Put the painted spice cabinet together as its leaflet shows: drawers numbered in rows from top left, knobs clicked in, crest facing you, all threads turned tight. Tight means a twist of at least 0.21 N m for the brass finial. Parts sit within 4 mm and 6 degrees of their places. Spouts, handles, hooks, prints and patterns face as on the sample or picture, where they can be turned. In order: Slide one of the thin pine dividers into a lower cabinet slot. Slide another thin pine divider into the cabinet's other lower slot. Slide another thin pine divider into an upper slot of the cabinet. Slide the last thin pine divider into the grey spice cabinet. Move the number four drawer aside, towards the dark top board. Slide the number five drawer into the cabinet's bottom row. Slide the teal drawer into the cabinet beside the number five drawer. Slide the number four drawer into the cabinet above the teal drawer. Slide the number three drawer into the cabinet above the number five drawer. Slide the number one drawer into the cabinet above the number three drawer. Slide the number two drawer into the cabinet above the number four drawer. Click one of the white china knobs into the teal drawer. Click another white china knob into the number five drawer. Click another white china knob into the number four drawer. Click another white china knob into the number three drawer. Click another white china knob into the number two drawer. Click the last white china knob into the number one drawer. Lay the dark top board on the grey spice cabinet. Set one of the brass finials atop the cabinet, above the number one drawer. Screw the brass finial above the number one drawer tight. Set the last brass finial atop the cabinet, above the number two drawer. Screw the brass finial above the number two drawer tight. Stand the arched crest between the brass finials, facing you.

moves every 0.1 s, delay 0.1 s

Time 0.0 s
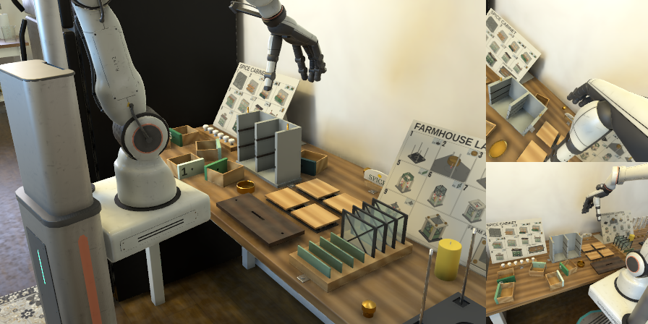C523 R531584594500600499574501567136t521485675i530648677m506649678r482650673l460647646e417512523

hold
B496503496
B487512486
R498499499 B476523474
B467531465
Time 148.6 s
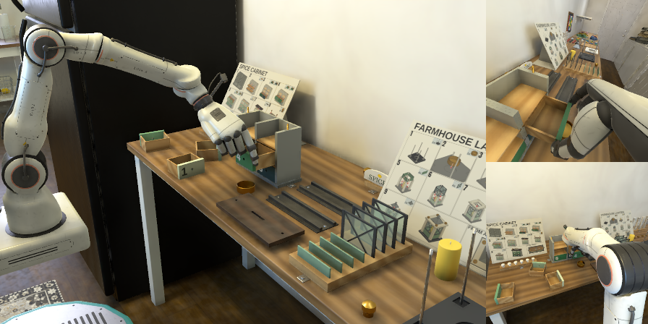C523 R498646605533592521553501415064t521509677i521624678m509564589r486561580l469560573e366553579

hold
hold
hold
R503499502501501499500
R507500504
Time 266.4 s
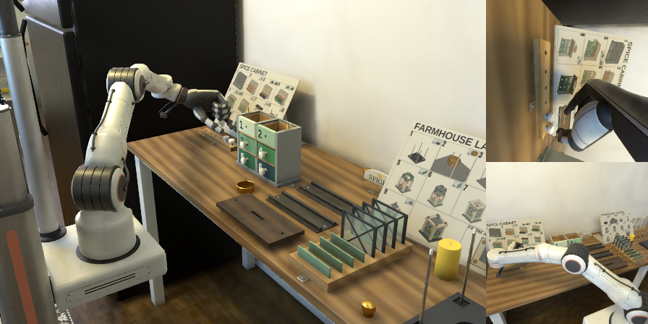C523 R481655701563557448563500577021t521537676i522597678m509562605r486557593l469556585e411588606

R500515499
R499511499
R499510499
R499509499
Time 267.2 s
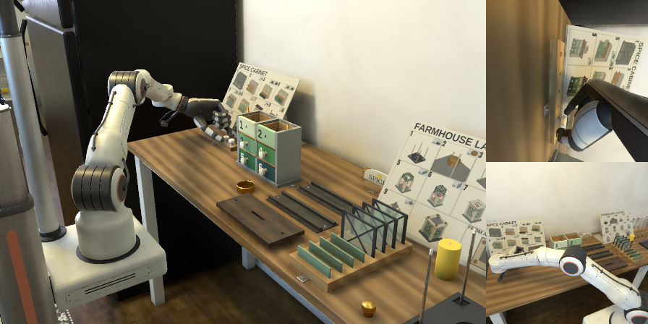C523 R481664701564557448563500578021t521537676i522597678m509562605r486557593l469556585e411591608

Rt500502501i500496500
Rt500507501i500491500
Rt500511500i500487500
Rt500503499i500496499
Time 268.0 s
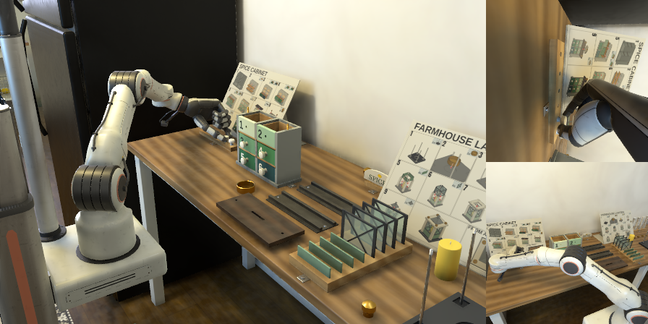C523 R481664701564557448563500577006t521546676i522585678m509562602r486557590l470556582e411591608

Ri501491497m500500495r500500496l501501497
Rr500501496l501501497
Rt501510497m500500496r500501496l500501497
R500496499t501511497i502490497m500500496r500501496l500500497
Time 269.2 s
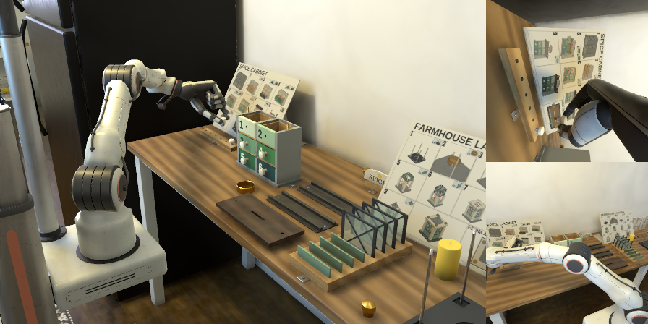C523 R478645701563562454571478567006t521547676i523585678m510564589r486561579l469559572e409585605

R499486467514509493500
R500488462514509493500
R501490457514509493500
R501492455514509493500
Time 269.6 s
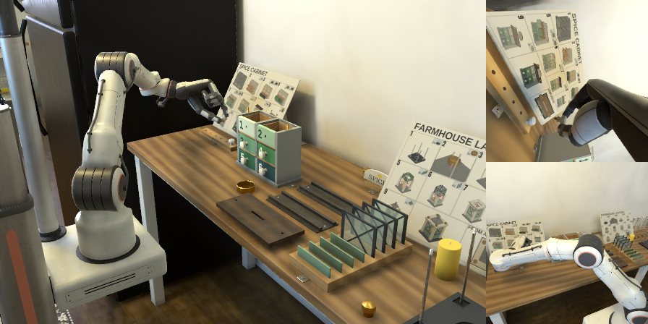C523 R478639687565565460575457551006t521547676i523585678m510564589r486561579l469559572e407574596

R502493453514510493500
R502493452514510493500
R502493453513510493500
R501493452513510493500
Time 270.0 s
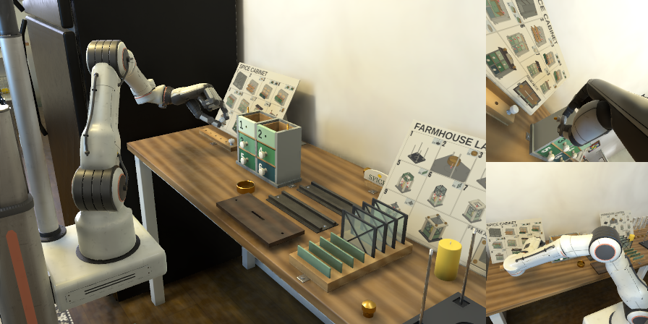C523 R479636668567567467574440530006t521547676i523585678m510564589r486561579l469559572e406564583

R502493451513510493500
R503494453513510493500
R505495455513510494500
R506496456514510494500
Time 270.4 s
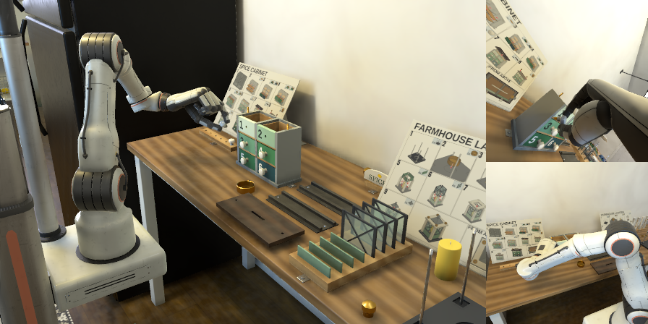C523 R480634648570566473569428506006t521547676i523585678m510564589r486561579l469559572e406558573

R509496457514510493500
R512497459513510493500
R515499463513510493500
R518500465514510493500
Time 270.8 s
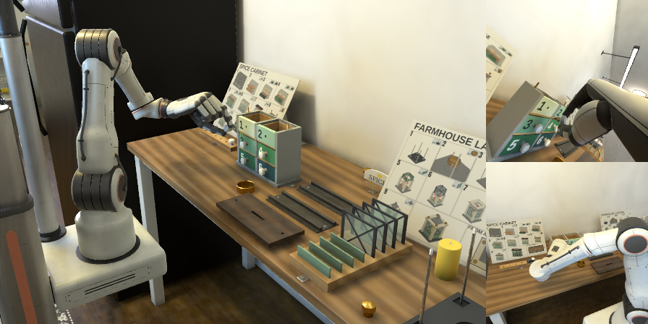C523 R484632630574564478561423480006t521547676i523585678m510564589r486561579l469559572e406554564

R522501467514510493500
R526502469514510493500
R528503472514509493500
R528504475514509494500
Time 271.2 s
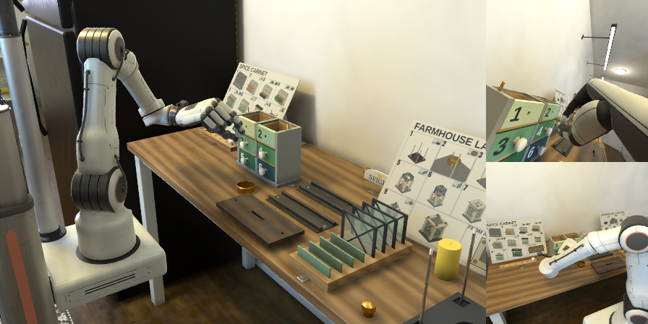C523 R494632617578560482549425456006t521547676i523585678m510564589r486561579l469559572e409553561

R526503480512508495500
R524502486509506496500
R518501495505504497500
R511501501
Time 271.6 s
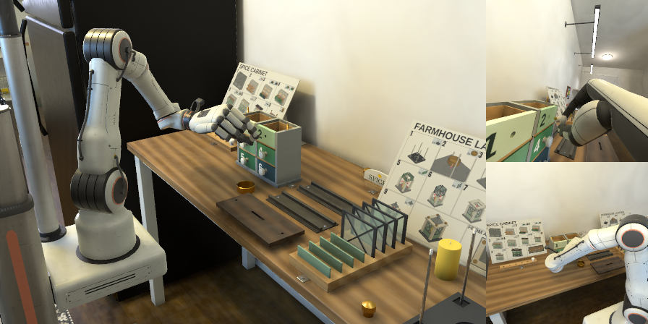C523 R505633610581557485538430440006t521547676i523585678m510564589r486561579l469559572e413554562

R505500502
hold
hold
hold
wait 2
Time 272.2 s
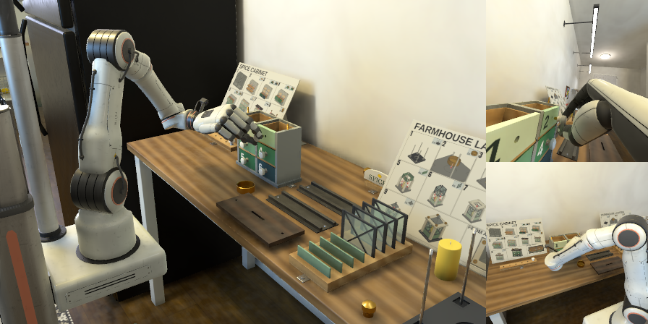C523 R507634611581557484537430439006t521547676i523585678m510564589r486561579l469559572e414555564

R500500499
hold
Rt503516495
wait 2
R501500499
R503501500500501500500
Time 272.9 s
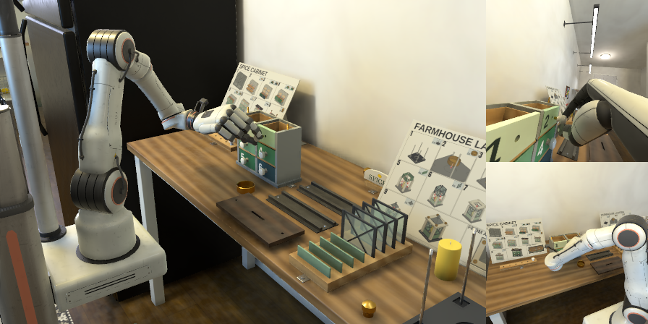C523 R507634611581557484537430439006t522547676i523585678m510564589r486561579l469559572e414555564

R504501500
R504500500501501499500
R503500501
R503500501
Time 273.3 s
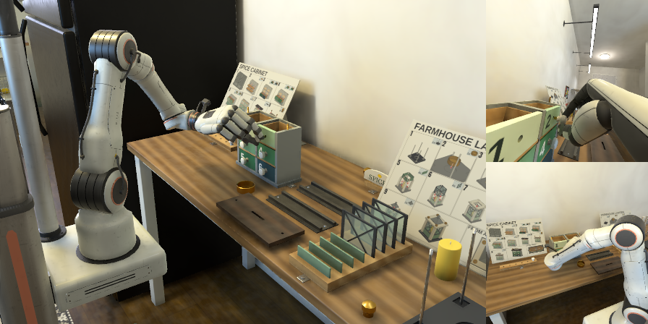C523 R508634611581556483536430438006t522547676i523585678m510564589r486561579l469559572e415556566

R504499501
R504499501
R503499501
R503499501
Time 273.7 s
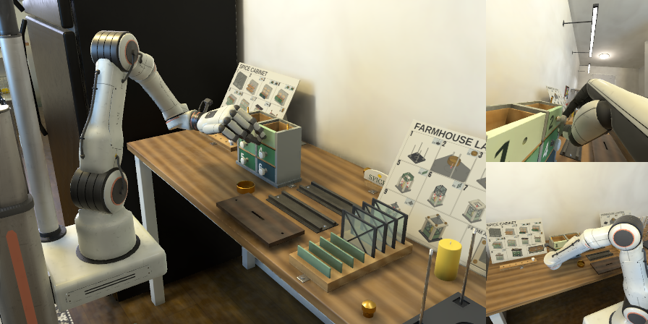C523 R510634612581556483536430438006t522547676i523585678m510564589r486561579l469559572e416556567

R504499501500500500500
R504499501
R503499501
R500499499
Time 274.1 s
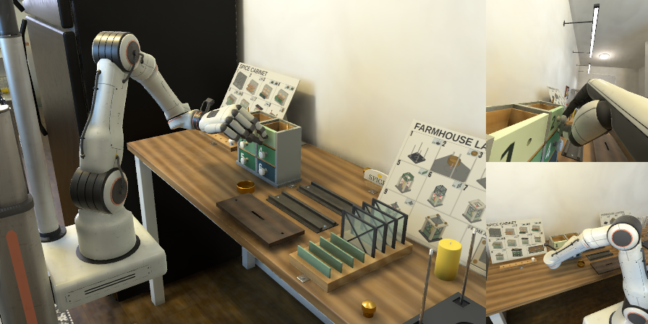C523 R511634613581556483536430438006t522547676i523585678m510564589r486561579l469559572e417557568

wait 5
Rt502514496i502486495
Rt501506498i501494498
Rt500499500i500501500
Rt500499500i500501500
Rt500499500i500502500
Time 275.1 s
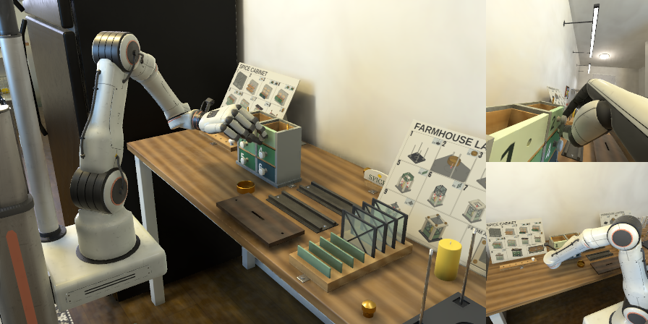C523 R511634613581556483536430438008t521545676i523587678m510564589r486561579l469559572e417557567

Rt501498500i500502500
Rt500496500i499505500m500500501r500500501l500500501
R500500498t500491500i499508500m500500503r500496504l500499502
Rt500493500m499498510r500497509l501497507
Rt500496500m499499507r500499506l501498504
R500499499m499499510r500500504l501498507
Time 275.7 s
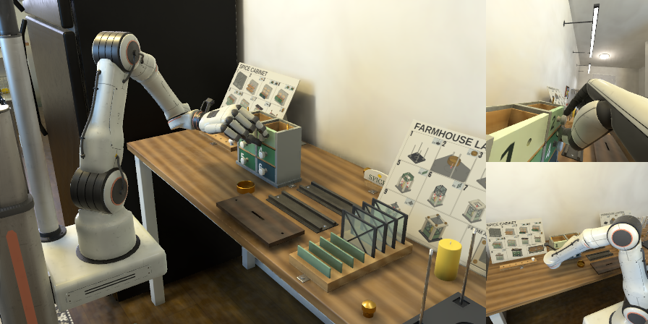C523 R511634613581556483536430438018t521539676i522594678m510563591r486558582l469558574e417557567

Rm500500507r500500503l501499506
Rm500500507
Ri499500500r500500503
Rr500500503l500500501
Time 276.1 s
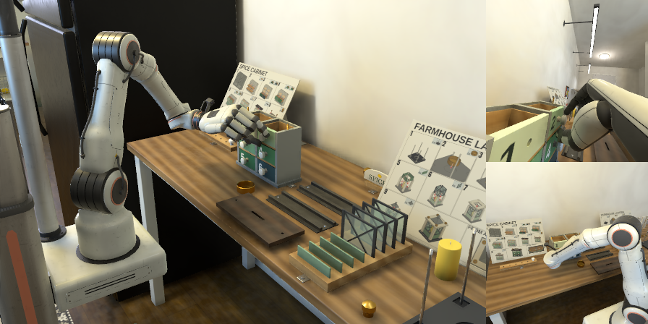C523 R511634613581556483536430438021t521537676i522596678m509561604r486558590l470555583e417557567

Rr500500503l500500501
R491499494
R480500488500500501500
R468501493498498503500r500500501
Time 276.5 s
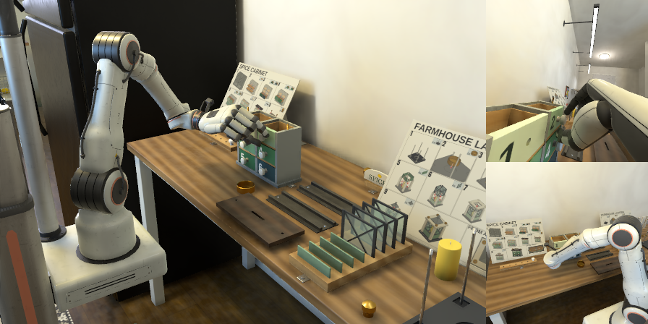C523 R511634613581556483536430438021t521537676i521597678m509561605r486557593l470555584e416556567

R460504502497497507500
R456505513496496510500
R457506520495495512500
R461506528494494513500
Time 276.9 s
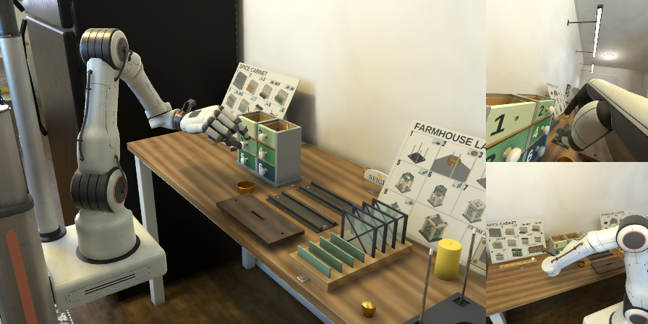C523 R494636614577562484544431443021t521537676i521597678m509561605r486557594l470555585e410554562

R466506534494494514500
R471507540494493514500
R475507543494493513500
R477506545495493513500
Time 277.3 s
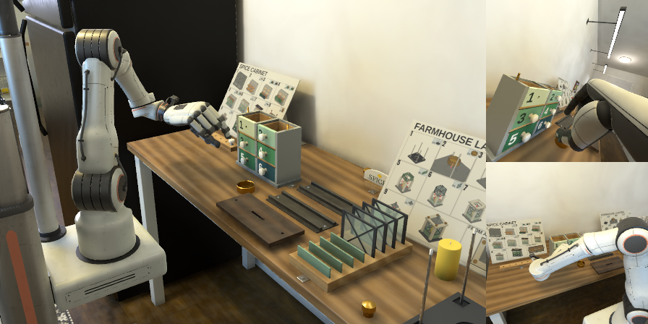C523 R478640628565574484561436453021t521537676i521597678m509561605r486557594l470555585e406555565

R480505546495493513500
R481505546495493514500
R481506547495493514500
R485507547495493514500
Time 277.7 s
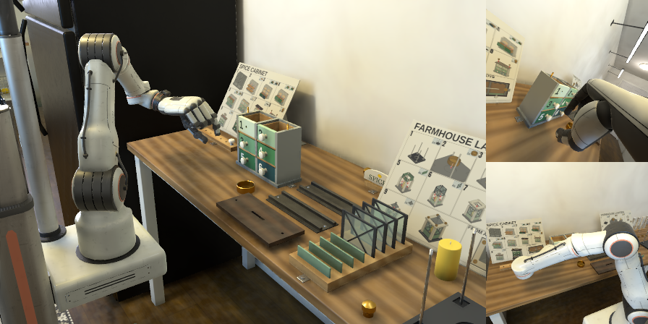C523 R468643648552584482576446465021t521537676i521597678m509561605r486557594l470555585e405559575

R490507548495492515500
R499507545495491515500
R507507541495491515500
R517508536495492515500
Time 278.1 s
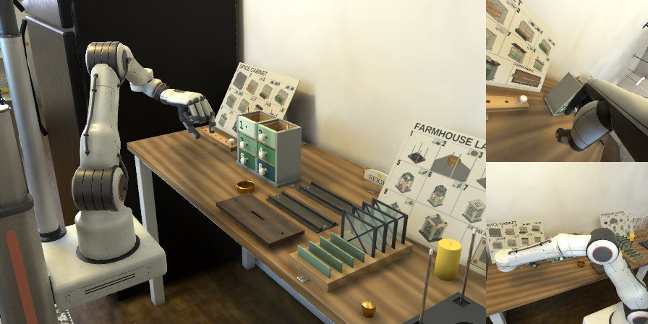C523 R462647666537590479588458476021t521537676i521597678m509561605r486557594l470555585e405567587

R526508533495492515500
R535508528495492515500
R540508525495492515500
R538507520496492513500
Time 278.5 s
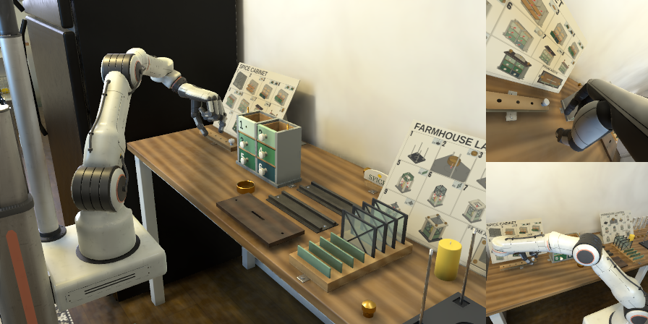C523 R472651682516594471598480491021t521537676i521597678m509561605r486557594l470555585e413577598

R534506517497493511500
R530504515498495509500
R521503510499497506500
R510501504500498502500
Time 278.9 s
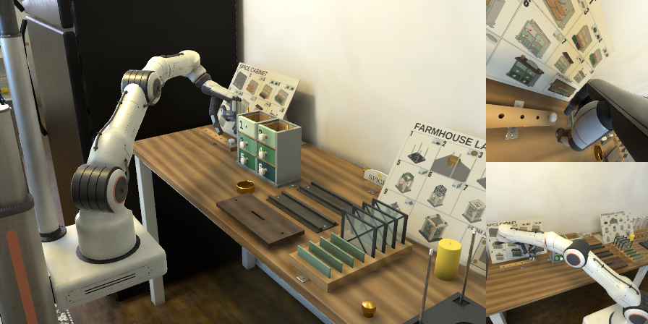C523 R485654690502594466600498500021t521537676i521597678m509561605r486557594l470555585e423592607

hold
hold
hold
hold
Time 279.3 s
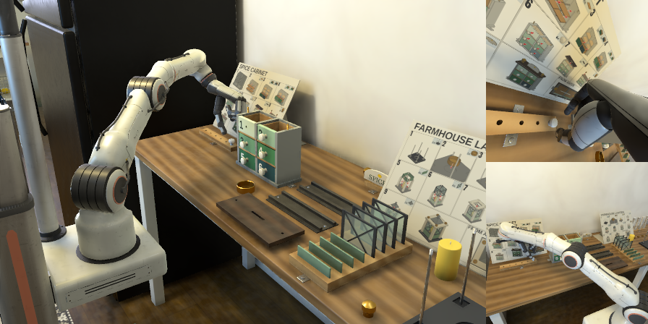C523 R488655691500594465600500502021t521537676i521597678m509561605r486557594l470555585e425595608

R499507498
R498514498
R498516499
R499512499
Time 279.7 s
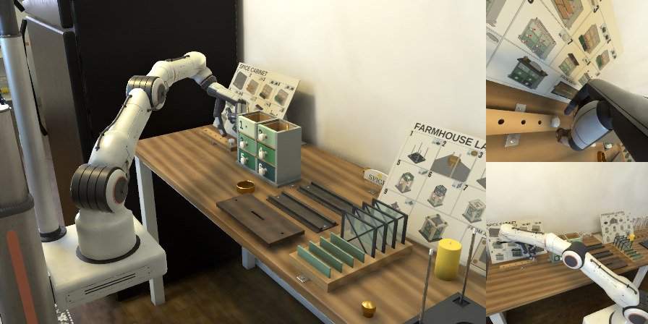C523 R487658691500594465600500502021t521537676i521597678m509561605r486557594l470555585e425595608

R499511498
R499509499
R500505499
hold
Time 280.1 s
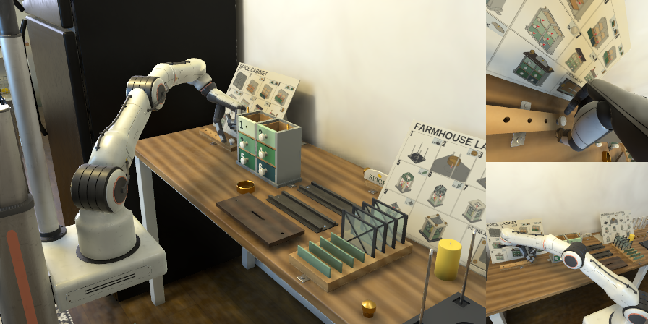C523 R487664691501594465600500502021t521537676i521597678m509561605r486557594l470555585e425595608

hold
hold
hold
hold
R499498498
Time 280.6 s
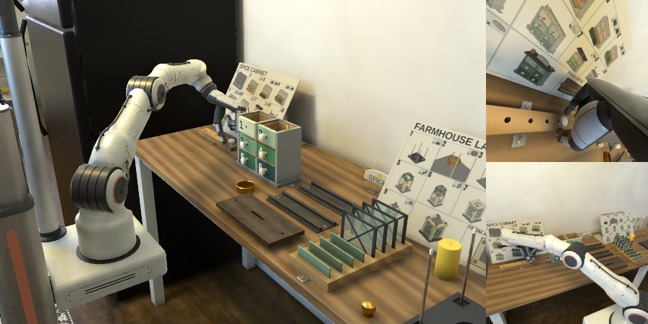C523 R487664691501594465600500502021t521537676i521597678m509561605r486557594l470555585e425595608

hold
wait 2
Rt500502500i500497500
R500498499t500508500i501491500
Rt500511500i501488500
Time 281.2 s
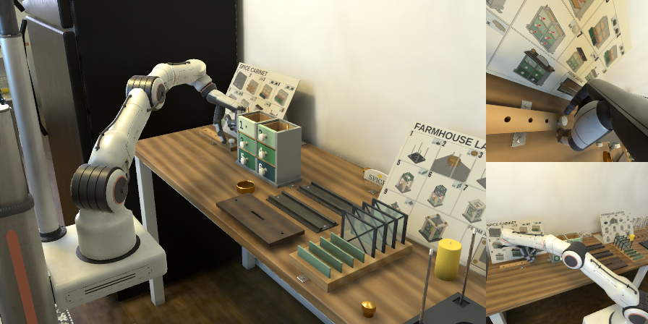C523 R487664691501594465600500502021t522537676i521596678m509561605r486557594l470555585e425595608

Rt500510500i500492500
Rt500503499i500495498r500500499l501500499
Rt501508497i502490496m500500496r500500496l501501497
Rt501514495i502484494l501501496
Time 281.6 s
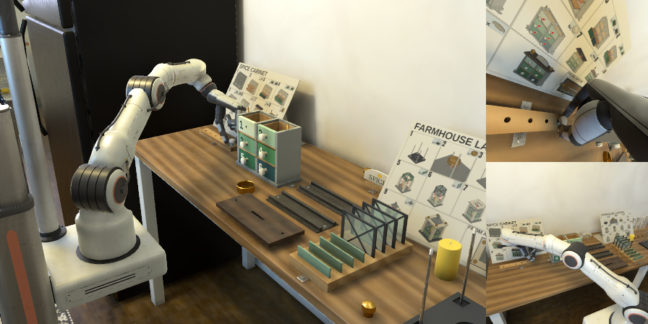C523 R487664691501594465600500502007t521546677i522587678m509562605r486557594l470555584e425595608

Rt501516496i502486496m500500495r500500496l501501496
Rt501515496m500500495r500500496l501501496
Rr500500496
Rm500500496r499501496l500500497
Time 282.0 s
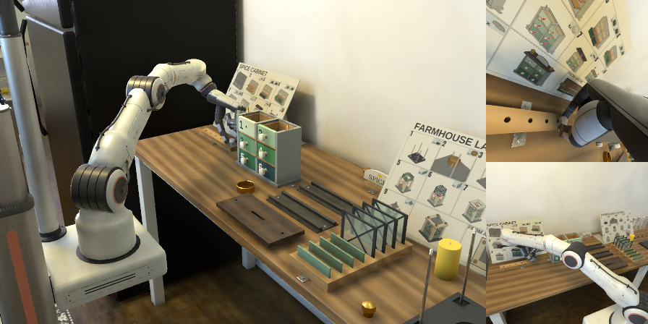C523 R487664691501594465600500502006t521547676i522585677m509562600r486557588l470557579e425595608

Rm500500496r499501496l500500497
hold
R500497499m500500496r500501496l500501497
R500487498m500500496l500501497
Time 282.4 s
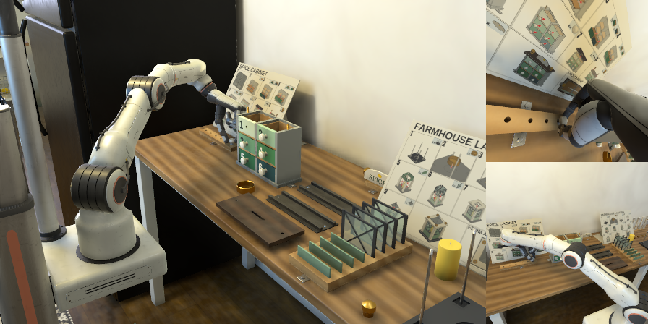C523 R487664691501594465600500502006t521547676i522585677m509562595r486558583l470557576e425595608

R499476497
R495476492503501497500t502515495m500501497r499502498l500501499
R492483486506501493500
R489485481508502491500
